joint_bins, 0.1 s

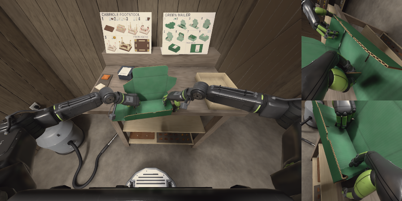R joints 79 50 -95 106 73 -41 9, 486 -128 906, 2 1 -100, 63 78 2, 62, tips 15 11 125, 23 82 125, 7 94 125, -10 40 69, -21 39 59. L joints 62 46 -78 101 71 -40 -45, 517 105 882, 47 2 -88, -3 100 0, 0, tips 11 -38 123, 22 -49 124, 5 -49 123, -10 -43 56, -22 -42 51. Torso joints 442. Base. Head 0 49. Camera 98 0 1409, 66 0 -75, 0 -100 0

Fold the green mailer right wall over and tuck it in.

126 128 129 134 110 122 153 178 128 127 128 128 129 128 128 128 128 128 128 127 128 128 128 128 128 128 128 128 128 128 0 128 128 128 128 128 128 128 128 128 128 128 128 128 128 128 128 128 128 128 128 128
